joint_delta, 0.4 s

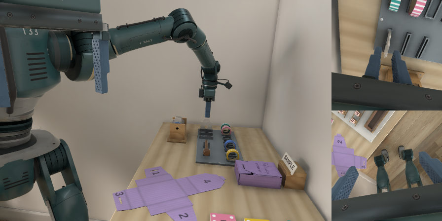R joints 114 12 -90 82 -67 98 -109, 443 -1 1131, 0 0 -100, 0 -100 0, 110. L joints 118 50 113 70 -129 -58 -68, 164 733 892, -1 0 -100, 59 -81 0, 20. Torso joints 392. Base. Camera 748 -107 1186, -69 67 -27, 70 72 2

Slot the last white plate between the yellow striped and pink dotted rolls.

L496501506503503507497500 B500500500
